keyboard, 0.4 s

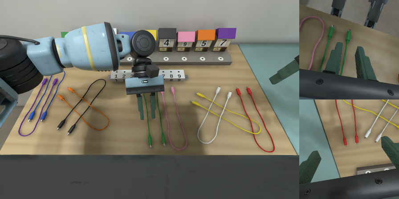R 391 260 215, -1 100 8, -100 -1 -7, 110. L -6 374 157, 9 64 -77, -99 0 -12, 24. Base. Head 0 60. Camera 445, 0 87 50, 100 0 0

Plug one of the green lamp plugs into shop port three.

L> d6 f19 s45 e1
